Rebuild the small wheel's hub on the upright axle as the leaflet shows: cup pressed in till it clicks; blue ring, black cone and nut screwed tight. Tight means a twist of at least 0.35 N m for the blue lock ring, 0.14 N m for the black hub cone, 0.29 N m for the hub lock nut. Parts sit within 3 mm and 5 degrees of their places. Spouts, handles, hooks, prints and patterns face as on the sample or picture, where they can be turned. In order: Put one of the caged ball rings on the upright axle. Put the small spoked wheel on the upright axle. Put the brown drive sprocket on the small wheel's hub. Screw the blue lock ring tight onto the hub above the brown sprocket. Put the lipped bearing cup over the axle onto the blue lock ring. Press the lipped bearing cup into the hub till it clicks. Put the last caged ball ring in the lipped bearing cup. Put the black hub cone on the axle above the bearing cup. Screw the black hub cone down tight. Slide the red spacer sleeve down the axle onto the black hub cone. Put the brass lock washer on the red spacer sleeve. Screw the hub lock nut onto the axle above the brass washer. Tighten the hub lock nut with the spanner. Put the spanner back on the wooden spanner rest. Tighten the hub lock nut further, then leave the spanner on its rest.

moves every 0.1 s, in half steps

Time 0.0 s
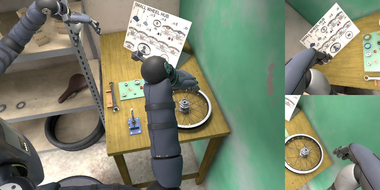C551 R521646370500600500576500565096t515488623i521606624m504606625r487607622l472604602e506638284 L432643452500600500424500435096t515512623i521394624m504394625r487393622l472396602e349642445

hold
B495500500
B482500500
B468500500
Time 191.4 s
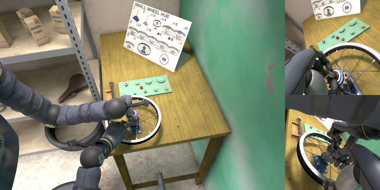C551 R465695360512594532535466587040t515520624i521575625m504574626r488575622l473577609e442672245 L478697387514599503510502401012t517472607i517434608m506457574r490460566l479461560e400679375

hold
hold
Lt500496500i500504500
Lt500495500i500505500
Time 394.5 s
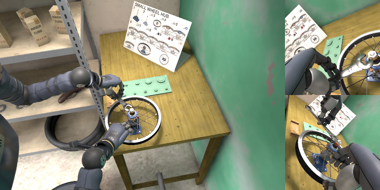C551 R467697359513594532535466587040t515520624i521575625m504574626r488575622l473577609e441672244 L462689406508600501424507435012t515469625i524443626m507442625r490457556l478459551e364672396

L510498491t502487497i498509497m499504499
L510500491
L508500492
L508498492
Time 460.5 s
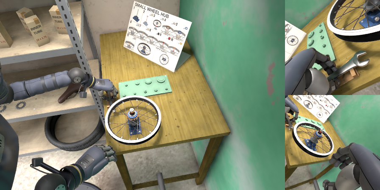C551 R456676324515597522555474579040t515520624i521575625m504574626r488575622l473577609e431672223 L446720427507600502402507479012t515466623i523439625m506439624r490460559l479460553e345666394

Li500503499l500499498
L502498500t500497500i500502500m500502500
Lt500498500i500501500m500501500r499499499l500499500
L502496500t500499500i499500500m500500501r499499501l500499501
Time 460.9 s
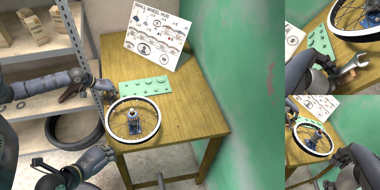C551 R456676324515597522555474579040t515520624i521575625m504574626r488575622l473577609e431672223 L446719427507600502402507479013t515467624i524439625m506439625r490458557l478459552e345666394

L504492499t500499500r500500502l500500502
L504490501t500501500r500500503l501501503
L504488501i501500500m500500499r500501503l501501503
L504488501r500501503
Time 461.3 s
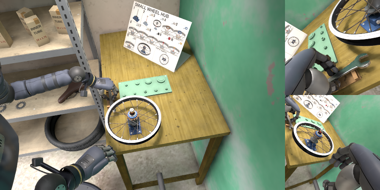C551 R456676324515597522555474579040t515520624i521575625m504574626r488575622l473577609e431672223 L447717427507600502402507479016t515469624i523438625m506439625r490459561l479460555e345666395

L504492501l500500502
L504496501t500500501i500498500m500498500r500500502
L504496501t500501500r500500502l500500502
Li500499500r500500502
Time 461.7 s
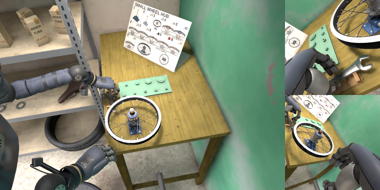C551 R456676324515597522555474579040t515520624i521575625m504574626r488575622l473577609e431672223 L448716427507600502402507479018t515470625i524437625m506437625r490459564l478460558e346666395

L502500500r500500502l500500502
Lr500500502
L500500500t500502500i500498500m500497500
L500500500500500502500t500503500i500496500m500496500l501501501
L498500500499500504500
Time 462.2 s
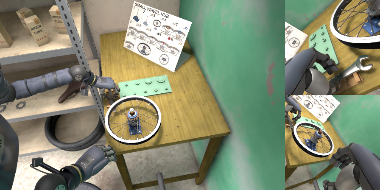C551 R456676324515597522555474579040t515520624i521575625m504574626r488575622l473577609e431672223 L448716427506600502402506479023t515472624i524434625m506434625r490460566l479461560e346666396

L500500500499500506500
L500500500499500506500
L500500500497500507500
L500500500497500507500
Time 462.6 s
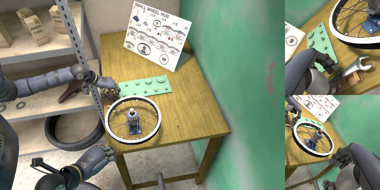C551 R456676324515597522555474579040t515520624i521575625m504574626r488575622l473577609e431672223 L448716427501600500402501479025t515473624i524433625m506433625r490460566l479461560e348666397

L500502500499500506500
L500502500499500506500
L500500500497500507500
L500500500497500507500
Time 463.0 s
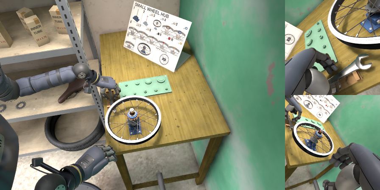C551 R456676324515597522555474579040t515520624i521575625m504574626r488575622l473577609e431672223 L447717427496600499402496479025t515473624i524433625m506433625r490460566l479461560e350666399

L500502500499500506500
L500502500499500506500
L500502500499500504500
L502502500499500504500
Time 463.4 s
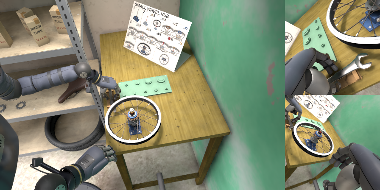C551 R456676324515597522555474579040t515520624i521575625m504574626r488575622l473577609e431672223 L447717427492600498403492479025t515473624i524433625m506433625r490460566l479461560e351666400

L500502500499500506500
L500502500499500504500
L500502500499500504500
L500502500499500504500
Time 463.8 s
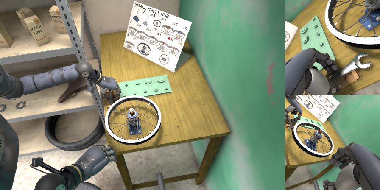C551 R456676324515597522555474579040t515520624i521575625m504574626r488575622l473577609e431672223 L447718427488599498403488479025t515473624i524433625m506433625r490460566l479461560e353666402

L502502500499500504500
L502502500499500504500
L500502500499500504500
L500502500499500504500
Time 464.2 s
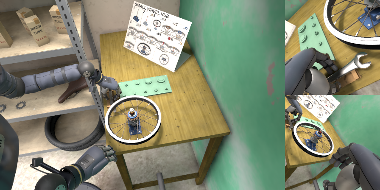C551 R456676324515597522555474579040t515520624i521575625m504574626r488575622l473577609e431672223 L447718427485599497403484479025t515473624i524433625m506433625r490460566l479461560e355666403

L502502500499500504500
L502502500499500506500
L500502500499500506500
L500502500499500504500
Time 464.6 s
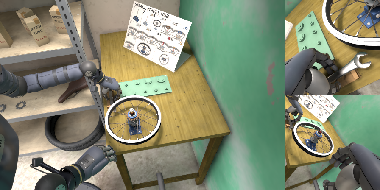C551 R456676324515597522555474579040t515520624i521575625m504574626r488575622l473577609e431672223 L447719427481598496404480479025t515473624i524433625m506433625r490460566l479461560e357666404

L500502500499500504500
L502502500499500504500
hold
hold
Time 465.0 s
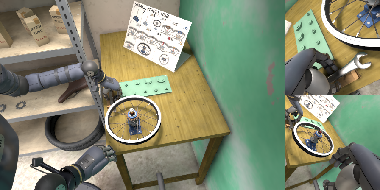C551 R456676324515597522555474579040t515520624i521575625m504574626r488575622l473577609e431672223 L448719427478598496405478480025t515473624i524433625m506433625r490460566l479461560e358666405

hold
L498500500t500495500i500504500m500504500
hold
Lt500495500i500504500m500504500
Lt500496500i500504500m500499500
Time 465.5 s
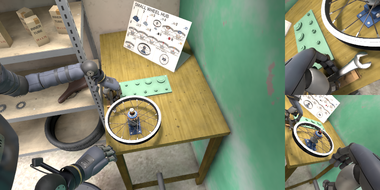C551 R456676324515597522555474579040t515520624i521575625m504574626r488575622l473577609e431672223 L447719427479598496405478480018t515469625i524437625m506435626r490460566l479461560e358666405

Lt500498499i499500500m500501499
Lt501494498i499501499m500503499r500500498l500500498
Lt501493498i499502499m500505499r500500497
Lr500500497l501500497
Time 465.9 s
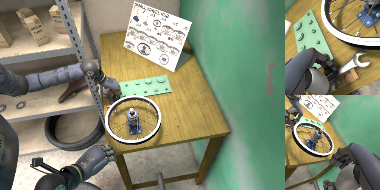C551 R456676324515597522555474579040t515520624i521575625m504574626r488575622l473577609e431672223 L447719427478598496405478480013t515465623i523438625m506437625r490460564l479461558e358666405

Li500503499r500500497
Li500504499m500502499r500500497l501499497
Lm500503499r500500497
Lt500495498r500500497l500500498
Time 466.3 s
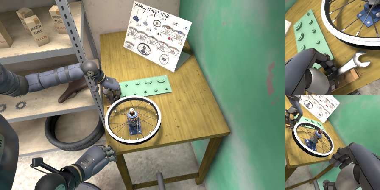C551 R456676324515597522555474579040t515520624i521575625m504574626r488575622l473577609e431672223 L447719427478598496405478480011t515465624i524439625m506438624r490460560l479460555e358666405

Lr500500497l500500498
Lt500492498i499504499l500500498
L500498500501500496500t501492498m500503499r500499498l500499498
L500496500502500491500
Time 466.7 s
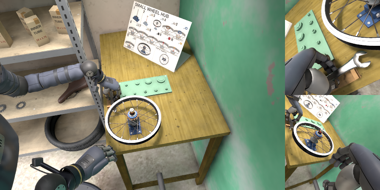C551 R456676324515597522555474579040t515520624i521575625m504574626r488575622l473577609e431672223 L447719427480598496404480479011t515464623i523439625m507439624r490459558l479460552e357666404

L498496499503500485500t501492498i500505499l500499499
L498496499503500479500m499504499r499499499l500499499
L495496497504500474500
L496494499506500474500t501491498r500499499l500499499
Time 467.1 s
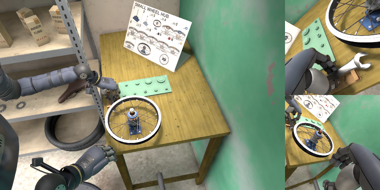C551 R456676324515597522555474579040t515520624i521575625m504574626r488575622l473577609e431672223 L447718427497600499402497479009t515464624i524440625m506440624r490458557l478459551e351666400

L494496499506500474500
L493498497506500474500t501493498i499505499m500503499r500499499
L494496499506500472500m500504499
L495496497506500472500t500495498
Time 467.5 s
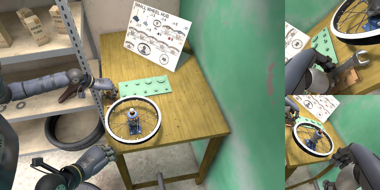C551 R456676324515597522555474579040t515520624i521575625m504574626r488575622l473577609e431672223 L447718427517598504404518480002t516460623i523444624m506443624r490457556l478458551e343666393

L494496499506500474500t500494498
L493496497504500474500i500503499
L496498499505500476500
L496498499504500483500
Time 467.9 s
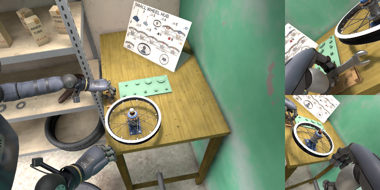C551 R456676324515597522555474579040t515520624i521575625m504574626r488575622l473577609e431672223 L447717427535593507409536481001t515460623i523444624m506443624r490457556l478458551e336663391

L498498499503500487500t500493498
L498498499502500491500
L498500500501500496500
Lm500503499
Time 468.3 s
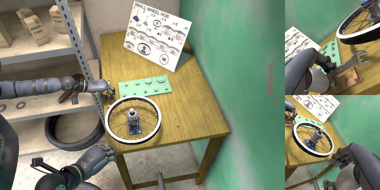C551 R456676324515597522555474579040t515520624i521575625m504574626r488575622l473577609e431672223 L446717427540591509411541481001t515459623i524444624m506443624r490457556l478458551e334660394

hold
hold
L501498498502502489500i499503499
L501500498504502481500
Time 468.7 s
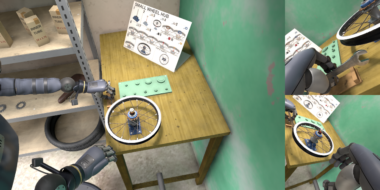C551 R456676324515597522555474579040t515520624i521575625m504574626r488575622l473577609e431672223 L447717426545589509413546482001t515460623i523444624m506444624r490457556l478458551e334657397

L496506501505498478500
L495506503505498476500e528430594
L496502501505500476500
L498500499505500476500t500492497
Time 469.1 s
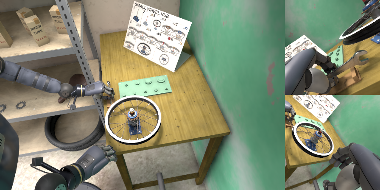C551 R456676325515597522555474579040t515520624i521575625m504574626r488575622l473577609e431672223 L447718427559580512422561483000t515460623i523445624m506444624r490457556l478458551e338644415

L498502499505500476500i500503500
L498502499505500476500
L500502500505500476500
L500504500505500478500
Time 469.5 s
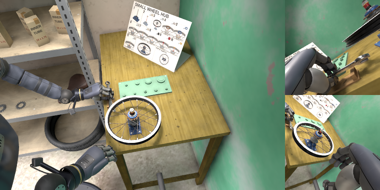C551 R456676325515597522555474579040t515520624i521575625m504574626r488575622l473577609e431672223 L447718427573567515434574486000t515458622i523446625m506445623r490457556l478458551e341647415

L500502498503500487500
Li499503499m500502500
Lt501495499
hold
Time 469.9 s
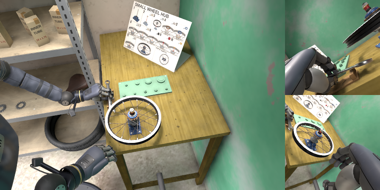C551 R456676324515597522555474579040t515520624i521575625m504574626r488575622l473577609e431672223 L447718427575564516437577487000t514457623i523446624m506446624r490457556l478458551e342649414

L500500500500500502500m500502499
L500498500500500508500t501494498i500503499
L502498501497500515500m500503499
L502496501495500524500e491476514
